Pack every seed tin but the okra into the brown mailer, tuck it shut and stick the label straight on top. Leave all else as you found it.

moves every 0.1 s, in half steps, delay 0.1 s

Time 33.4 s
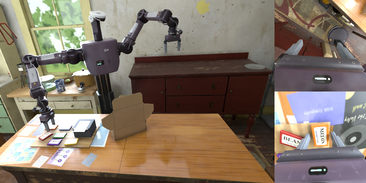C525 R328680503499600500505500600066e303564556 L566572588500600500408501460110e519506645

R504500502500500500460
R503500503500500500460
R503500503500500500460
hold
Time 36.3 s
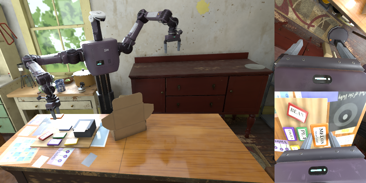C525 R349656502499600500498500600051e304565554 L566572588500600501408501460110e519506645

R609500499500490500500
R609500499500490500500
R609502499500490500500e555522435
R609502499500490500500e559506437
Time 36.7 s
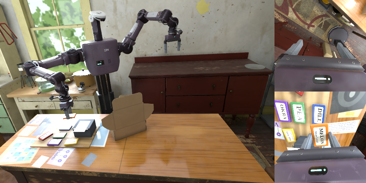C525 R375656501500600500490500599051e318574533 L566572588501600500408501460110e518506645

R608500498500490500500e563496442
R608500501502492499500e566490447
R609502502502490499500e569484452
R608500501500490500500e578474456
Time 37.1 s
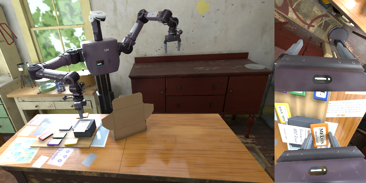C525 R396656500499600500484500599051e332573521 L566572588501600501408501460110e518506645

R607500499500490500500e580460461
R608500498499490498500e584456469 Le488492495
R607500499499490498500e581456479
R607500499500490500500e589452488
